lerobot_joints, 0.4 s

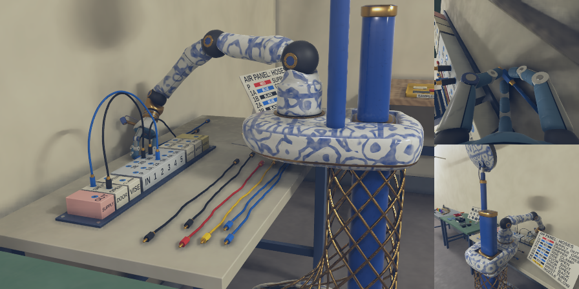R joints 26 78 17 60 31 63 53, 624 1 15, 3 72 -69, -3 -69 -72, 16, tips 0 -17 147, 14 4 145, -16 4 146. Torso joints 595. Base. Camera -128 1542 530, 27 -92 -27, -96 -28 -3
{"j1.pos": 26.2, "j2.pos": 78.0, "j3.pos": 16.6, "j4.pos": 59.6, "j5.pos": 30.8, "j6.pos": 63.1, "j7.pos": 52.9, "grip.pos": 11, "thumb_x.pos": 0.0, "thumb_y.pos": -16.7, "thumb_z.pos": 146.5, "index_x.pos": 14.0, "index_y.pos": 4.3, "index_z.pos": 145.2, "middle_x.pos": -16.1, "middle_y.pos": 4.0, "middle_z.pos": 145.5, "t1.pos": 595.5, "forward.pos": 0.0, "left.pos": 0.0, "turn_left.pos": 0.0}

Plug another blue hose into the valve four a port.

{"j1.pos": 26.1, "j2.pos": 78.5, "j3.pos": 16.7, "j4.pos": 59.4, "j5.pos": 30.8, "j6.pos": 62.9, "j7.pos": 52.8, "grip.pos": 0, "thumb_x.pos": 0.0, "thumb_y.pos": -2.6, "thumb_z.pos": 140.1, "index_x.pos": -2.6, "index_y.pos": -1.6, "index_z.pos": 136.7, "middle_x.pos": 1.8, "middle_y.pos": -0.7, "middle_z.pos": 136.9, "t1.pos": 595.1, "forward.pos": 0.0, "left.pos": -0.1, "turn_left.pos": 0.0}
